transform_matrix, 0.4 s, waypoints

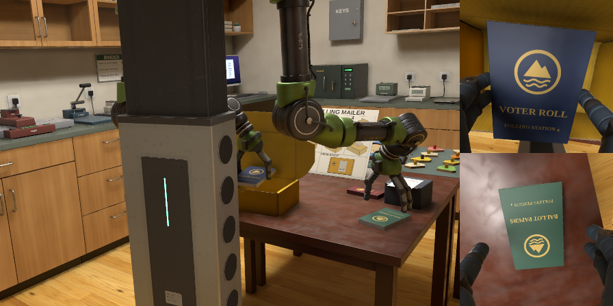R 369 -399 64, 5 -2 -100, -46 -89 0, 118, tips 0 -68 146, 12 67 147, -12 66 147. L 375 35 110, 16 0 -99, -8 -100 -1, 99, tips 0 58 145, 12 -59 147, -12 -59 146. Base. Camera -937 -557 501, 87 45 -21, 45 -89 -4
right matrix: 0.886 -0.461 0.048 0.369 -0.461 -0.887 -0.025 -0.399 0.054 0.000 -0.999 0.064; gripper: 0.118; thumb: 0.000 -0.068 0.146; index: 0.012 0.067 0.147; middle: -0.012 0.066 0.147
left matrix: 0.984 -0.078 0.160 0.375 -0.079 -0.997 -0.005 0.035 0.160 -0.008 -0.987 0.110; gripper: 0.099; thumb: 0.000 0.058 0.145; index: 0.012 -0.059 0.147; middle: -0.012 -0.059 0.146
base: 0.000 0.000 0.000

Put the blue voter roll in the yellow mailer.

right matrix: 0.886 -0.461 0.049 0.369 -0.460 -0.887 -0.024 -0.399 0.054 -0.001 -0.999 0.064; thumb: 0.000 -0.067 0.146; middle: -0.012 0.067 0.147
left matrix: 0.984 -0.079 0.162 0.379 -0.078 -0.997 -0.013 0.027 0.162 0.001 -0.987 0.072; gripper: 0.085; thumb: 0.000 0.040 0.147; index: 0.012 -0.045 0.148; middle: -0.012 -0.042 0.147
